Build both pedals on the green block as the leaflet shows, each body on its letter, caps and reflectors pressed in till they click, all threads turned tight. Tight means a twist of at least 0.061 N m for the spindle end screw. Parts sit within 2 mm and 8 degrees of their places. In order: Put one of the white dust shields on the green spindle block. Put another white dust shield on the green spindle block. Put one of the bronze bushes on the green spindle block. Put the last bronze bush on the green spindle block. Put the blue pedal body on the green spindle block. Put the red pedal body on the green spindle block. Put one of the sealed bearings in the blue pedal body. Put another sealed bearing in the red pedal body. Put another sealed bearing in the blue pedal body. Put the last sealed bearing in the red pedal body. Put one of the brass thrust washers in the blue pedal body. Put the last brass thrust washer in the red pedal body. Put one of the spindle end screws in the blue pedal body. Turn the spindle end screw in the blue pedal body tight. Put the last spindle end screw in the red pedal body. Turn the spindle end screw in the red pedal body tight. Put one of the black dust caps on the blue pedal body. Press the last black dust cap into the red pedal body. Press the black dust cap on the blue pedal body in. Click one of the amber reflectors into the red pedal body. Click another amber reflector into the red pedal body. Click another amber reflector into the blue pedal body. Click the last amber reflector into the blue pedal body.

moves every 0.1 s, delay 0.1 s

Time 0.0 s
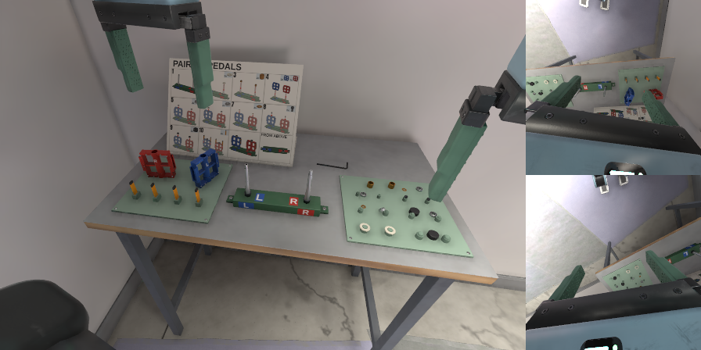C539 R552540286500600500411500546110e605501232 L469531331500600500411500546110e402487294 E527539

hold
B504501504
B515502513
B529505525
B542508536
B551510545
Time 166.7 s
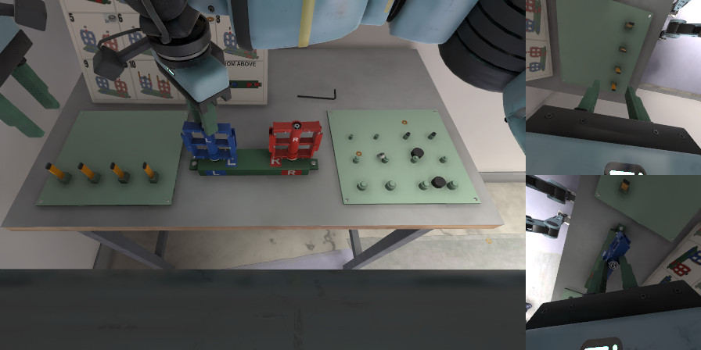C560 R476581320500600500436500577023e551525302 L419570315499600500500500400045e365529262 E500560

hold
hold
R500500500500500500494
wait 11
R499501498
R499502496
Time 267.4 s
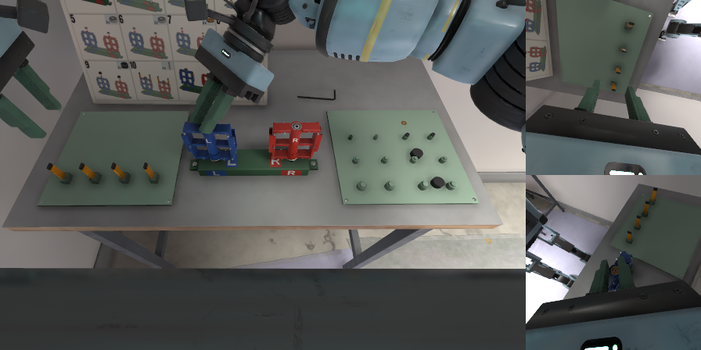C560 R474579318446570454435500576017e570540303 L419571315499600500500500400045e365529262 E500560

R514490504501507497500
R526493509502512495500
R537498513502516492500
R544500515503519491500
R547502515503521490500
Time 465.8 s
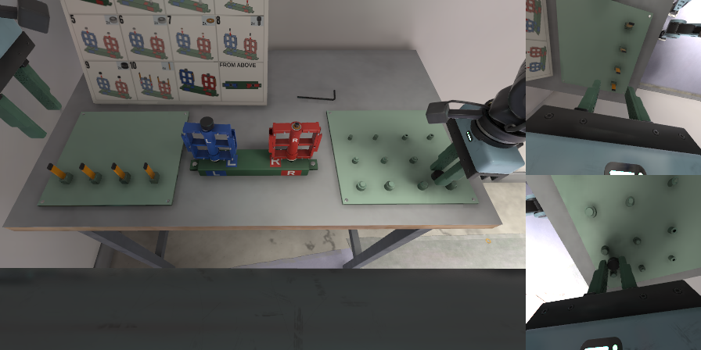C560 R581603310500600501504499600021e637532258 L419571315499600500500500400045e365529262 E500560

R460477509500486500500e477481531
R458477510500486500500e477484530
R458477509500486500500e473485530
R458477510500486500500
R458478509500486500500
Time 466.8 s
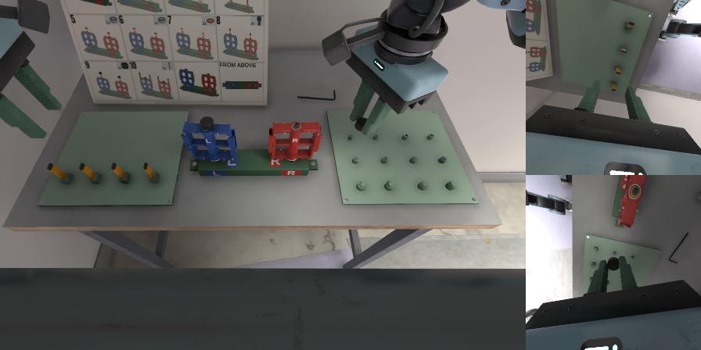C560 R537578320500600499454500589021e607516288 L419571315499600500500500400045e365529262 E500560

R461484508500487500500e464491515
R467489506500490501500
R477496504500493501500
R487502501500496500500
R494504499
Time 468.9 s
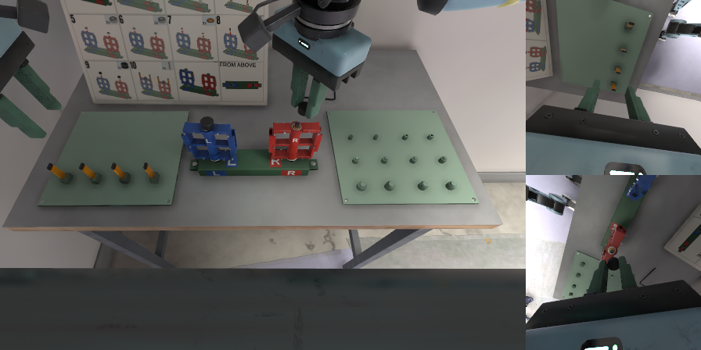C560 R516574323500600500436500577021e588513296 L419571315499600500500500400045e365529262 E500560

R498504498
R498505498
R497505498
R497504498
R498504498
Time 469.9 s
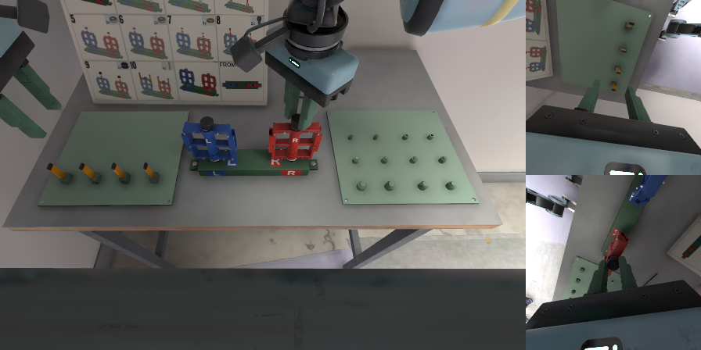C560 R513578321500600500436500576021e587515297 L419571315499600500500500400045e365529262 E500560

R500504500
R500504500
R500504500
R500505500
R501506500
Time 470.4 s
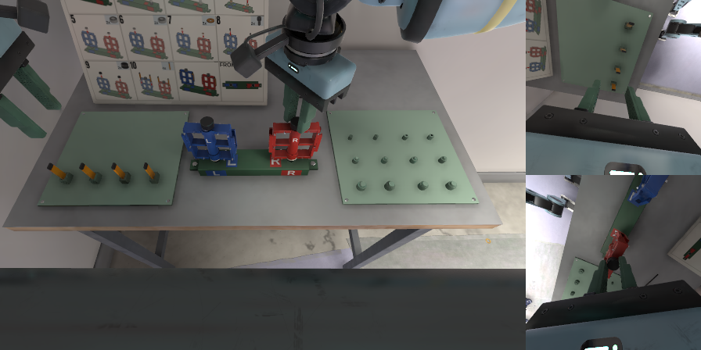C560 R513580321500600500436500576021e587516297 L419571315499600500500500400045e365529263 E500560

R501507500
R501507500
hold
R500508501
hold
hold
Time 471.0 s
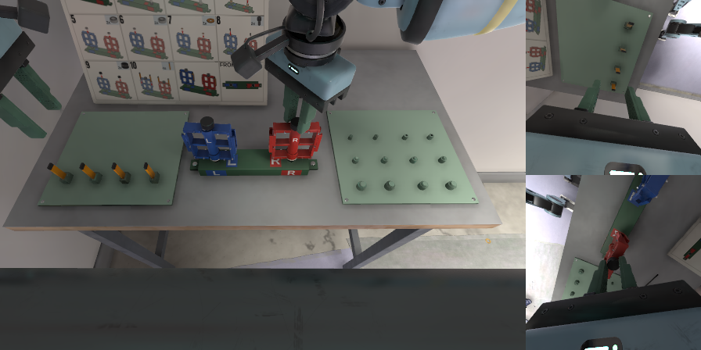C560 R513580321500600500436500577021e587517298 L419571315499600500500500400045e365530263 E500560

R501507500
R500500501
hold
hold
hold
R500500500500500500500
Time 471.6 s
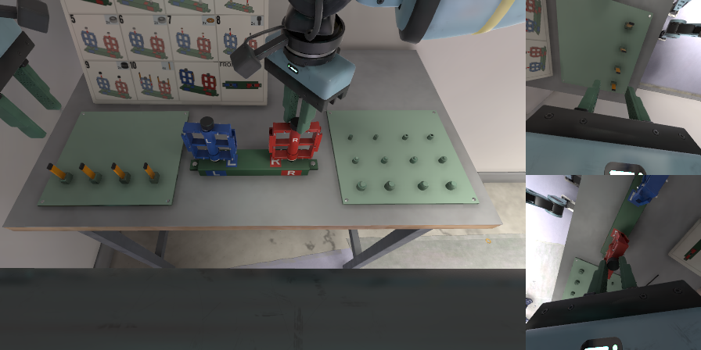C560 R513580321500600500436500576021e586517297 L419571315499600500500500400045e365529263 E500560

hold
hold
hold
R500500500500500500511
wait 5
R500498500
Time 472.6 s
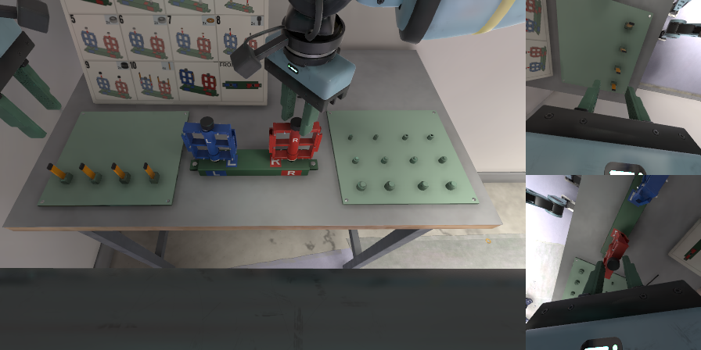C560 R513580321500600500436500577032e586517297 L419571315499600500500500400045e365529262 E500560

R498491500
R494485500
R484485501
R474488502
R464492503
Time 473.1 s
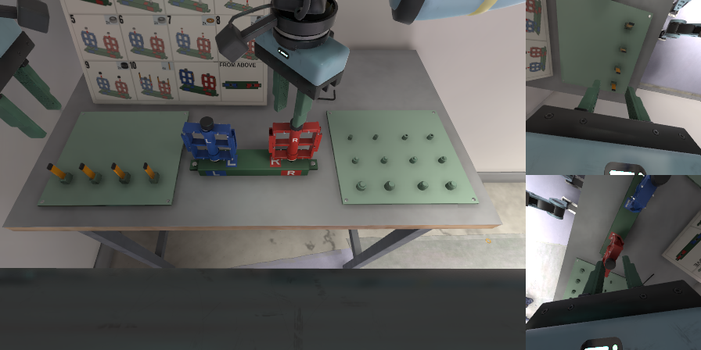C560 R508575321500600500436500577032e583515298 L419571315499600500500500400045e365529263 E500560

R457495504
R455497503
R457497503e458498501
R463498502501500501500
R470500502
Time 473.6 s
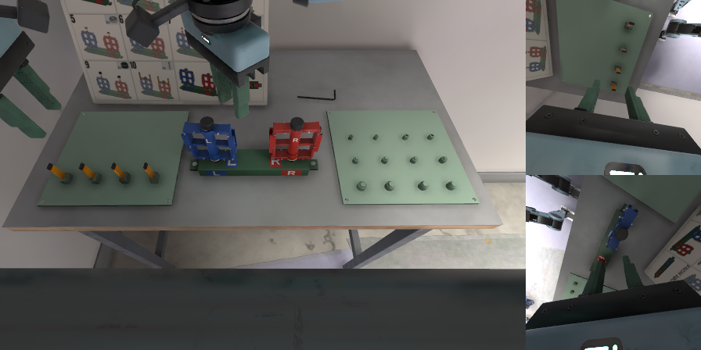C560 R486572323500600499436501577032e562514300 L419571315499600500500500400045e365529262 E500560

R481503500
R489505499
R495505499
R498504499
hold
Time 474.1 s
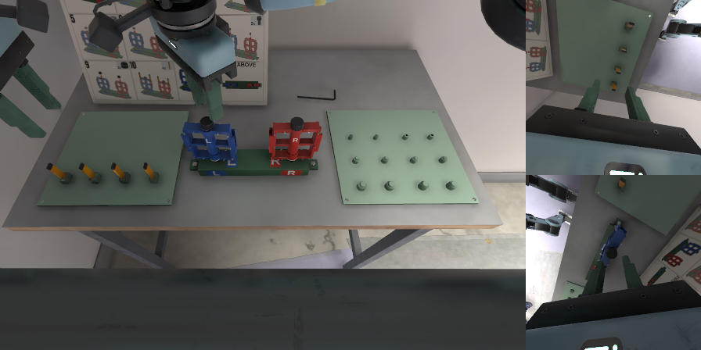C560 R478574323500600500436500577032e552515300 L419571315499600500500500400045e365529262 E500560

hold
R500501500
hold
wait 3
R499501499
R498503498
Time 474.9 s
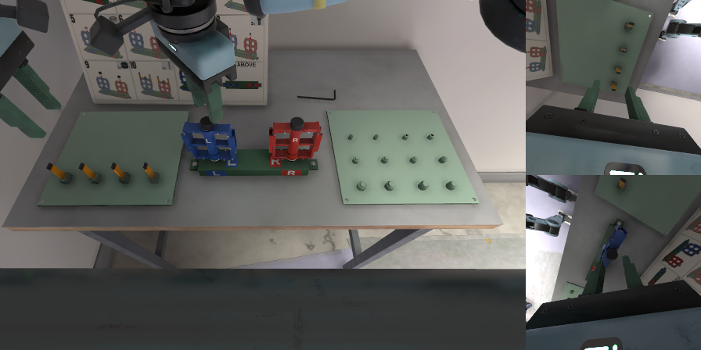C560 R478574322499600500436499577032e553515300 L419571315499600500500500400045e365529262 E500560

R496506497
R496507496
R497507497
R498507498
R499507499
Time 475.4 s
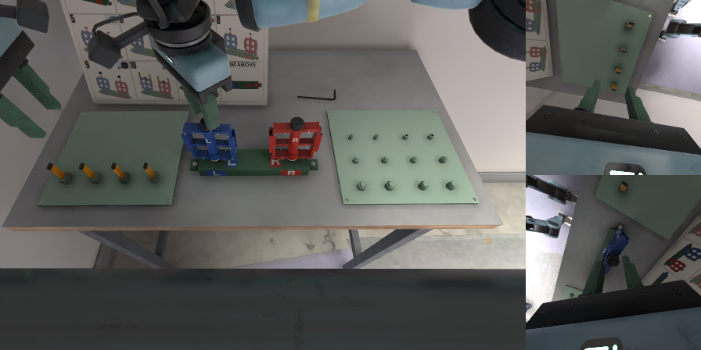C560 R476578321499600500436499577032e551517300 L419571315499600500500500400045e365529262 E500560

R499505500
R500504500
R500503500
hold
hold
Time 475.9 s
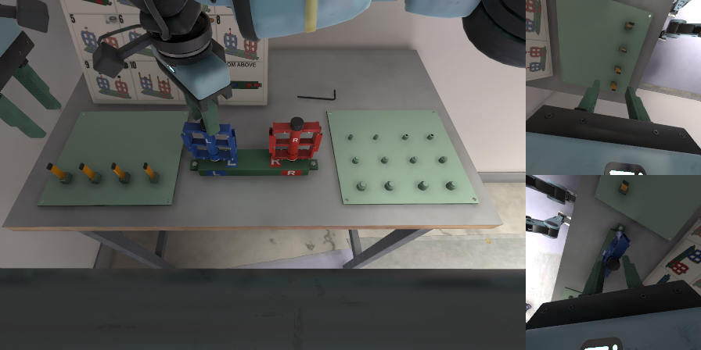C560 R476580321499600500436499577032e551518300 L419571315499600500500500400045e365529262 E500560

R500500500500500500468
hold
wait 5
R500499500
R500497500
R499496500
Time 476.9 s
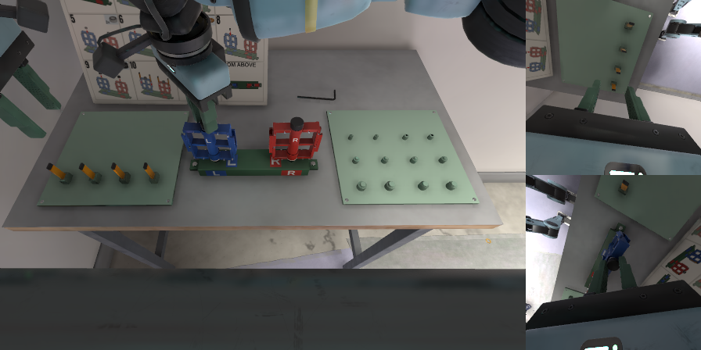C560 R476580321499600500436499577021e551518300 L419571315499600500500500400045e365529262 E500560

R499496499
R499496499
R499497499
R499498499
hold
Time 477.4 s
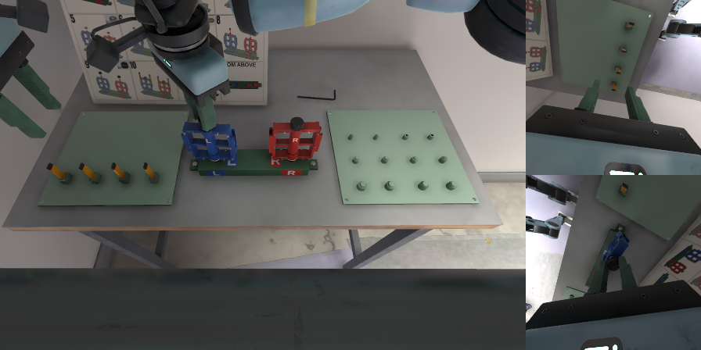C560 R476578320499600500436499577021e551517300 L419571315499600500500500400045e365529262 E500560

hold
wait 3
R500501500
R500502500
R500504500
R500504500
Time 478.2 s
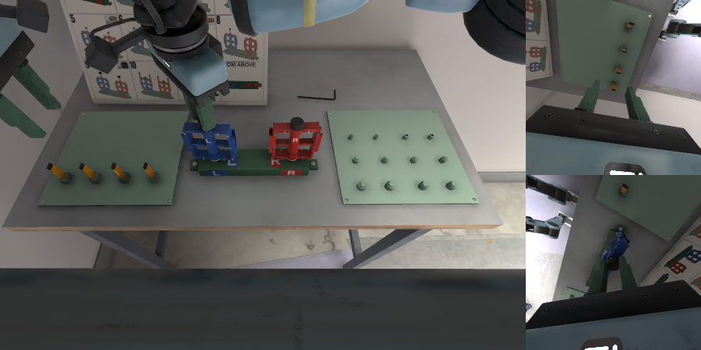C560 R476578320499600500436499577021e551517300 L419571315499600500500500400045e365529262 E500560

R500504500
R500505500
R500505500
R500504500
R500506499
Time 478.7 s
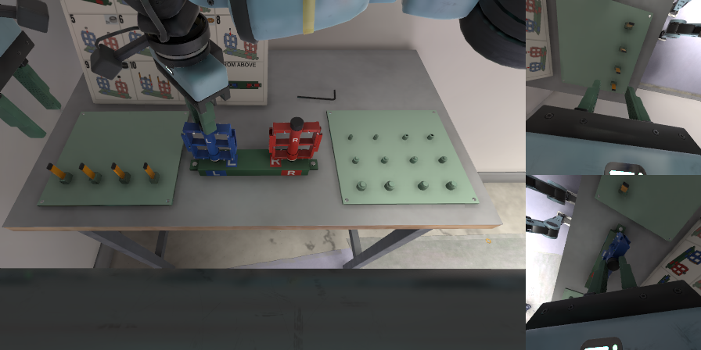C560 R476580320499600501436499577021e551518301 L419571315499600500500500400045e365529262 E500560

R500507499
R500507500
hold
hold
R500500501500500500500
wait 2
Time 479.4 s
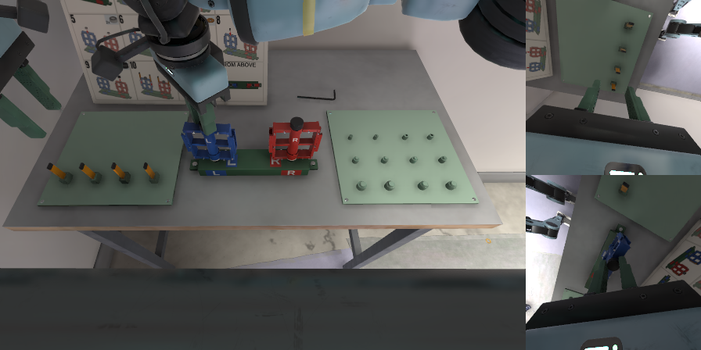C560 R476580320499600501436499577021e551518301 L419571315499600500500500400045e365529263 E500560

hold
R500501500500500500511
hold
hold
hold
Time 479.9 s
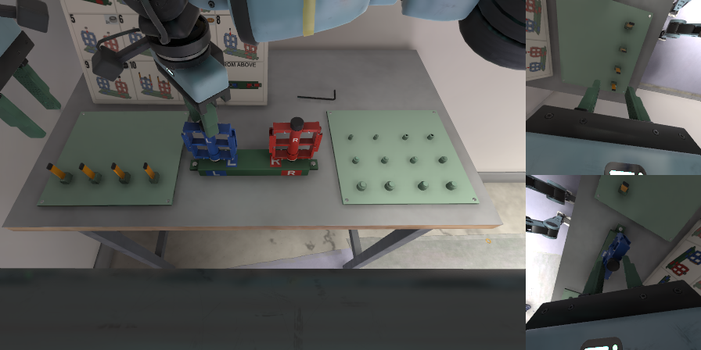C560 R476581320499600501436499577032e551518301 L419571315499600500500500400045e365529262 E500560

hold
R500499500
R500498500
R502493500499500500500
R506486500499501500504
R516485500499503502500
R528490501498505504500 L500500500500500500477
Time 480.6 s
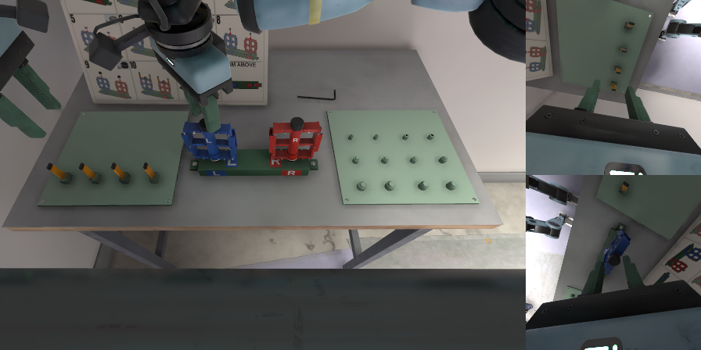C560 R477577320499600500436500577036e552517300 L419571315499600500500500400045e365529262 E500560

R539495502496506505500 L503504499
R545498502495507506500 L507510498
R547500502496508507500 L513519496
R548501502496508507500e555505491 L519528495
R549501502495508506500 L522532494
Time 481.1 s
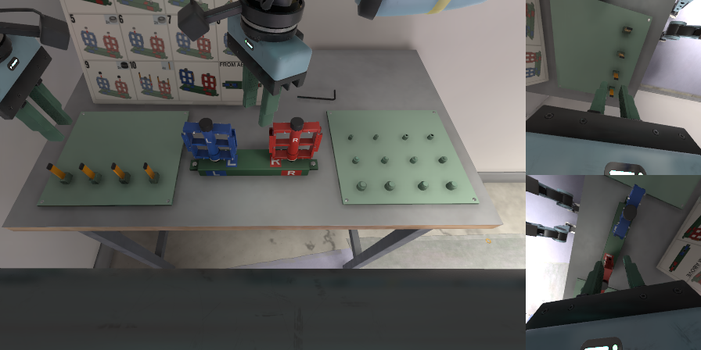C560 R500575321487599494447498585036e577518300 L423577314499600500500500400022e365531263 E500560

R549501502495508506500 L521531494500500499500
R547502501496508507500 L515526496
R547504502497508507500 L509519498
R547507502497508507500e544511475 L505512498
R547509503497508507500 L502506499
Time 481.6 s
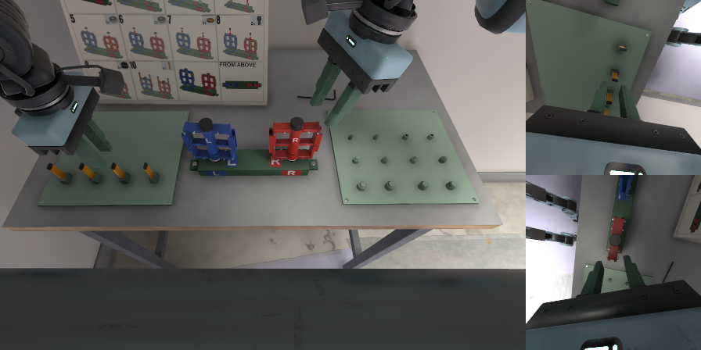C560 R526576322473596490461499592036e605524290 L431591312500600500500500400022e368536268 E500560

R546509503498508507500 L500503500
R546510503498508507500 L499502500
R546510503498508508500
R547510503498508508500
R547510503498508507500
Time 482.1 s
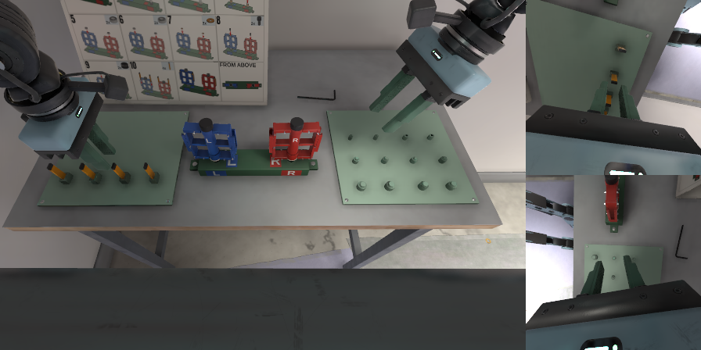C560 R551581324458590492476498597036e626532274 L431592312500600500500500400022e368537268 E500560

R547510503498508507500e522508468
R546510503498508507500e518506471
R546509504498509508500e515507474 Le501496500
R545509504498508508500
R543509503499507507500
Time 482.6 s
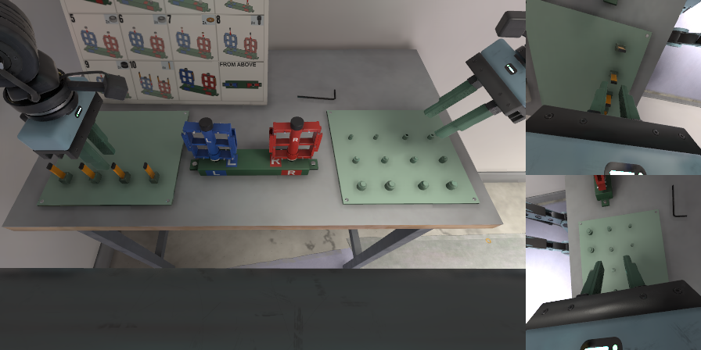C560 R577587326445583496492499600036e637537258 L431592312500600500500500400022e368537268 E500560

R534509502499506505500
R523505502499504503500
R511502501
R504501500500501500500
hold
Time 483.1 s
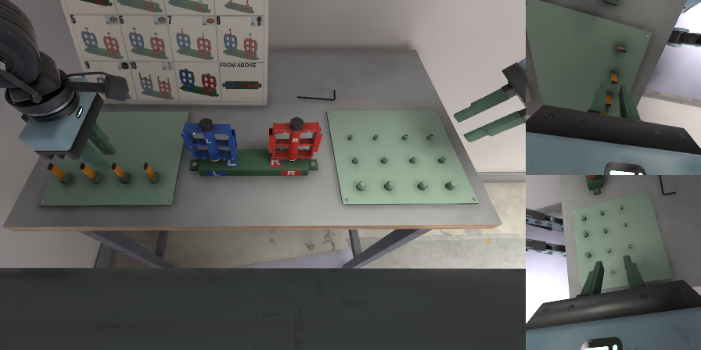C560 R590590326439579499499500600036e640540251 L431592312500600500500500400022e368536268 E500560

R500500500500500500500
hold
L501501500
L501503500
L502506500
L503508500
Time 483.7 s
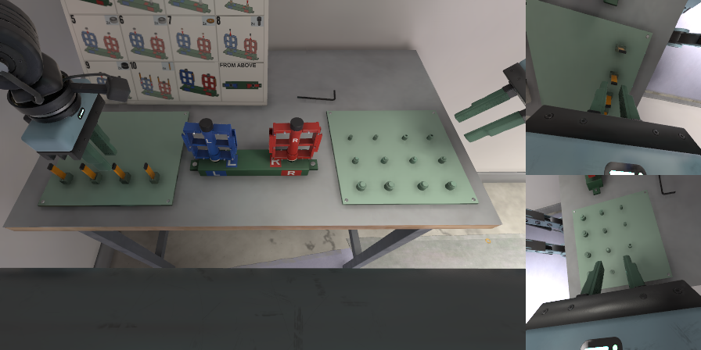C560 R590590326439579500499500600036e640540251 L431593312500600500501500400022e368536268 E500560

L503509500
L502508500
L501507500
L500506500
L500505500
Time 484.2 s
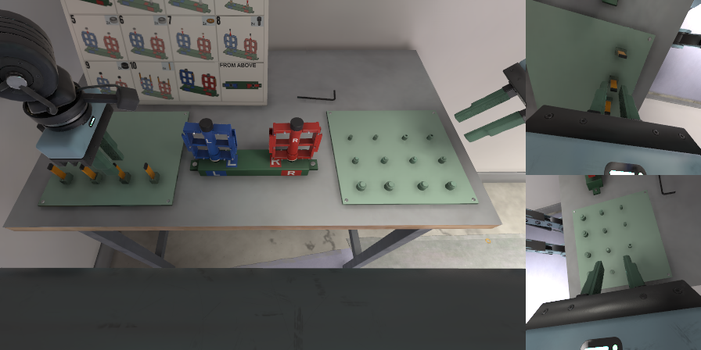C560 R590590327439579500499500600036e640540251 L432597312500600500501500400022e369538269 E500560

L500503500
hold
hold
L500500500500500500478
hold
hold
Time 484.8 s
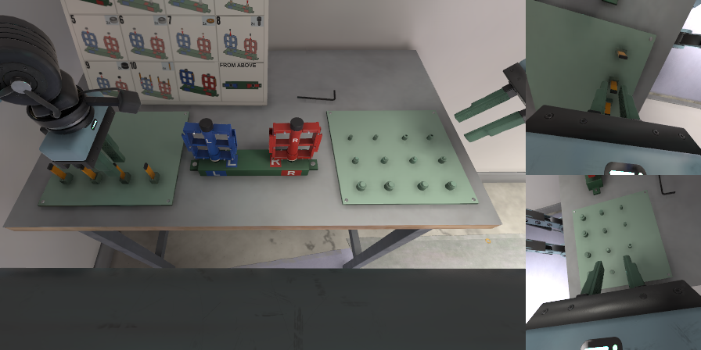C560 R590590327439579500499500600036e640540251 L432599312500600500501500400014e369539269 E500560

hold
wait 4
L500497500
L500494500
L500488500
L500484500
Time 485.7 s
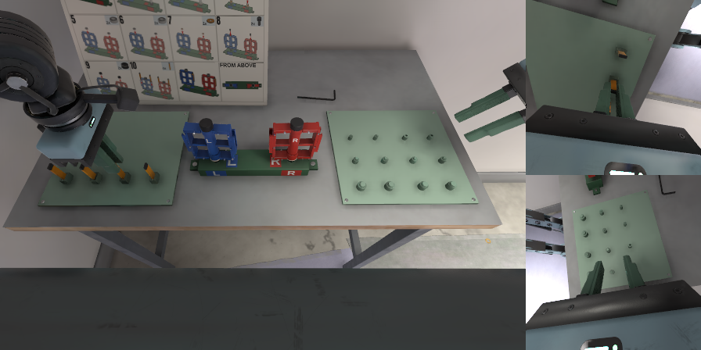C560 R590590326439579500499500600036e640540251 L432597312500600500501500400011e369538269 E500560

L502481500501500501500
L506479501502500501500
L514474501504500501500
L522469501506500501500
L532468501508500501500e517482519
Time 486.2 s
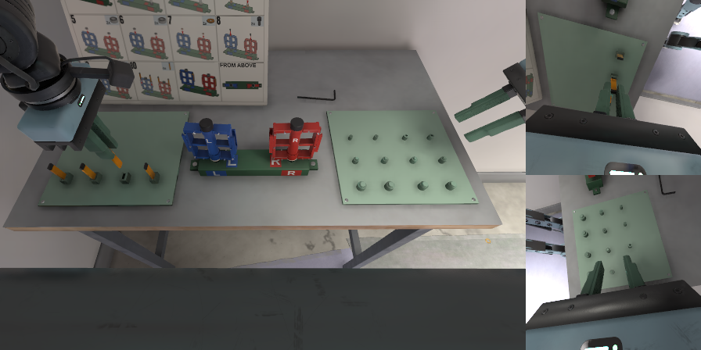C560 R590590326439579500499500600036e640540251 L437584312499600505501505400011e370534271 E500560

L539469502508500501500e523480524
L542470502508500501500e527479525
L544472501508500501500e532480526
L546478501508501501500e537481526
L548482501509501500500e540481524
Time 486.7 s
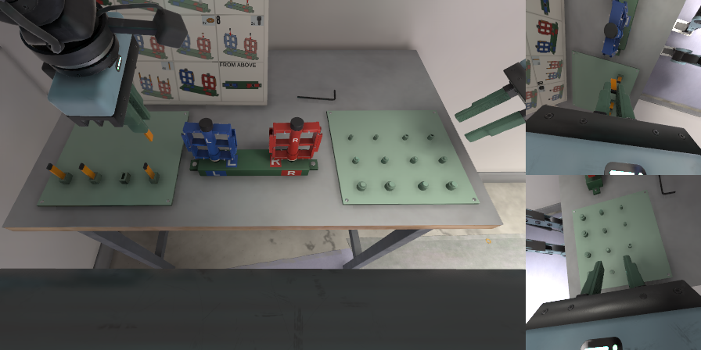C560 R590589326439579499499500600036e640539251 L458568312497598520500520402011e384523283 E500560

L550487501509500500500
L551494501509500501500
L552499501508500501500
L553501501508500500500
L552502500509501500500e553492512
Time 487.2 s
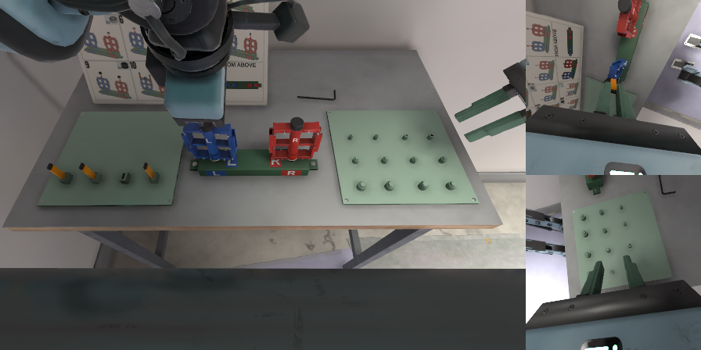C560 R590590326439579500499500600036e640540251 L486564313495594535499535406011e409516296 E500560

L552503500509501501500e555492508
L552503500509501501500e556493504
L552503501509501500500
L550502501508500500500
L545503501508500500500
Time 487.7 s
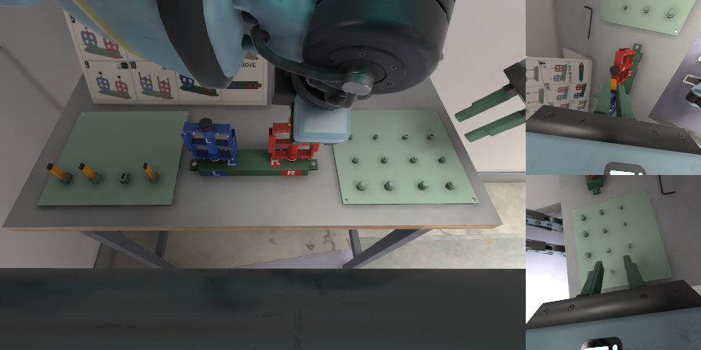C560 R590590326439579500499500600036e640540251 L514565313494587549498549413011e439512300 E500560

L534505501506501500500
L521506502504501500500
L509505502
L502504501
L499503501500500500500
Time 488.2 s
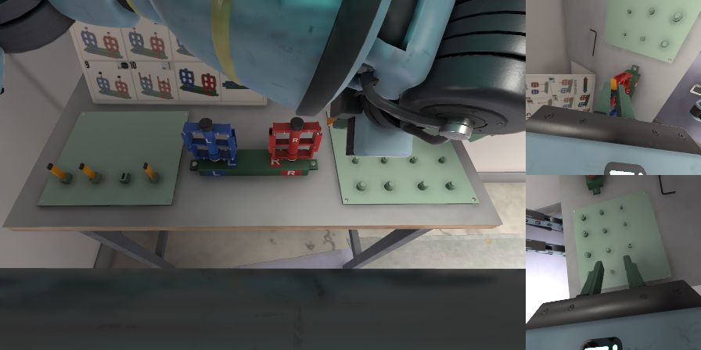C560 R590590326439579500499500600036e640540251 L527568314493583556497556417011e456513298 E500560

hold
hold
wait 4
L500501502500497500500
L499502504500494500500
L499504506500491500500
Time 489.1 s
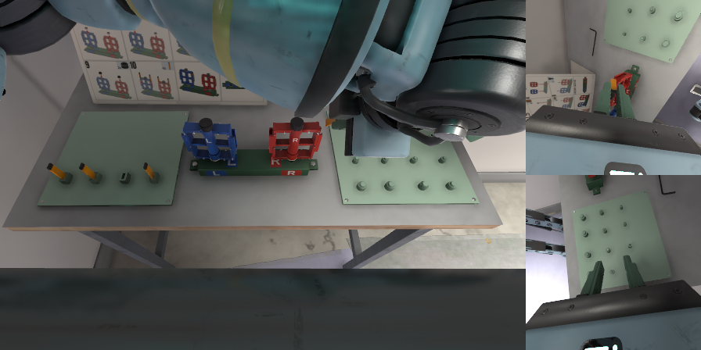C560 R590590326439579500499500600036e640540251 L527569315493583556499556417011e456514298 E500560

L499504507500489500500
L499505505500492499500
L498505503501496499500
L498505501501498500500
L498505500
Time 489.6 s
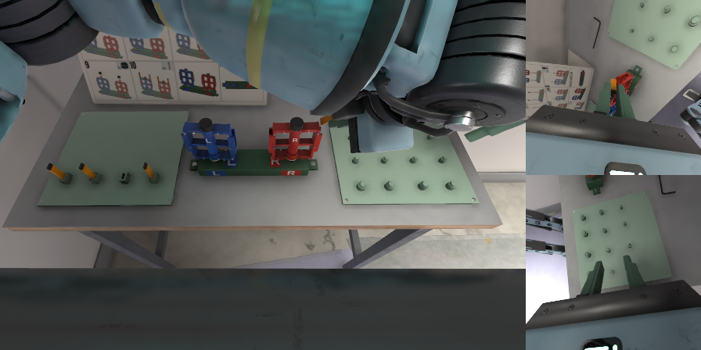C560 R590590326439579500499500600036e640540251 L526571317485583554511556418011e459515298 E500560

L498504500
L497504500
L498504500
L499504500
L500504500
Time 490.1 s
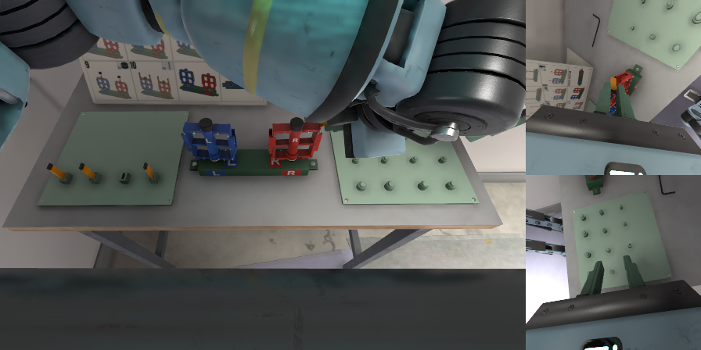C560 R590590326439579500499500600036e640540251 L525573318485582555511556418011e458516298 E500560

L500504500
L500504500
hold
hold
hold
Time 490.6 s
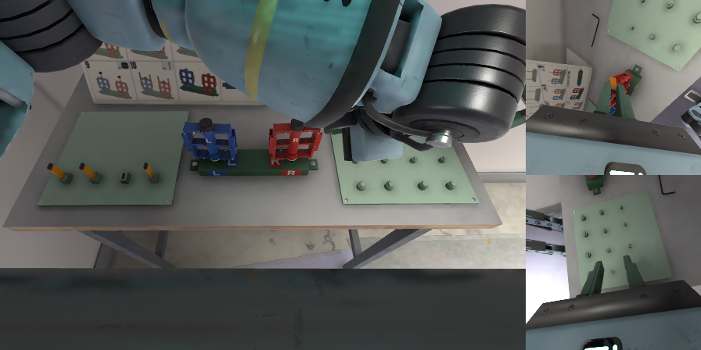C560 R590590326439579500499500600036e640540251 L525574318485582555511557419011e459517298 E500560

hold
L499502500497500500500
L499501500494500499500
L499500501490499498500
L499498502487499497500
L499498504485499496500
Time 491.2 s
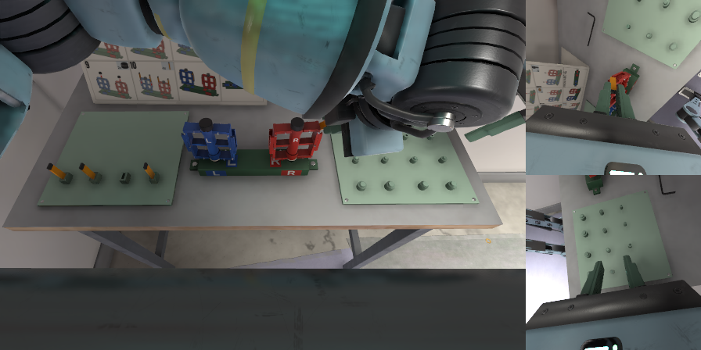C560 R590590326439579500499500600036e640540251 L525574318486586549513550414011e457518299 E500560

L499499505483499495500
L499499505483499494500
L499500505483499495500
L498502506484499495500
L498504505485500495500
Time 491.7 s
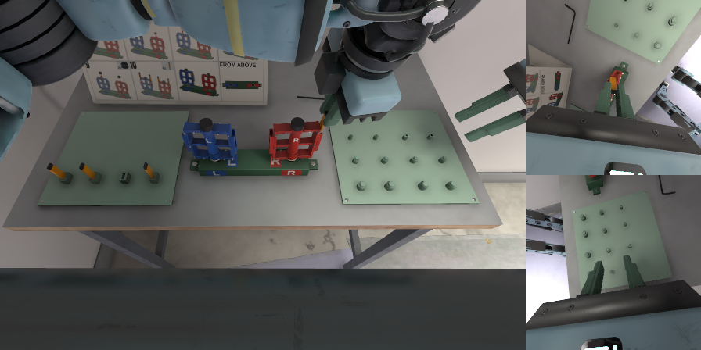C560 R590590326439579500499500600036e640540251 L525573320494598520517521404011e452523301 E500560

L498505504487500496500
L498507503490500497500
L499507502
hold
hold
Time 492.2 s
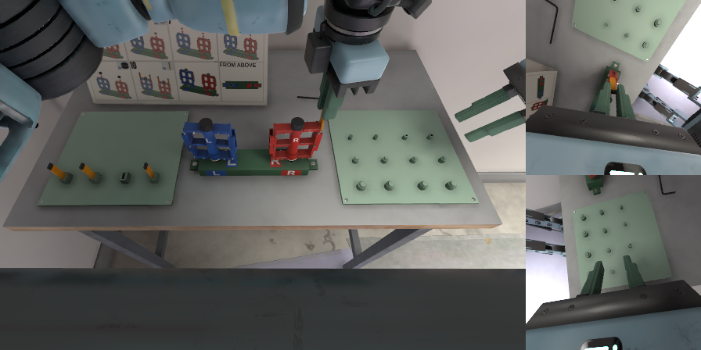C560 R590590326439579500499500600036e640540251 L524573322501600501518501402011e450527302 E500560

hold
Le501508501
Le500513501
Le501518501
L499506500
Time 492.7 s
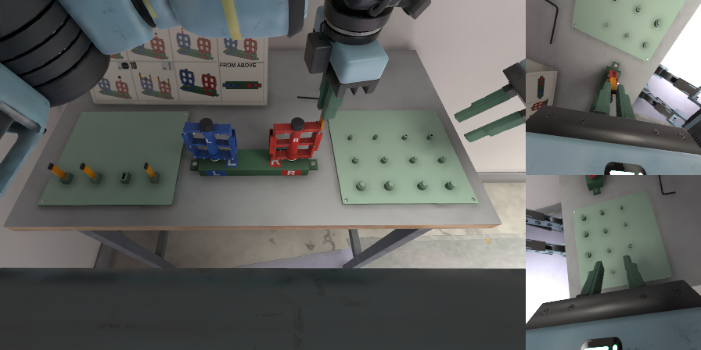C560 R590590327439579500499500600036e640540252 L524573322501600501518501402011e450530303 E500560

L500504500
L500501500
L501497500
L501492500
L502489500
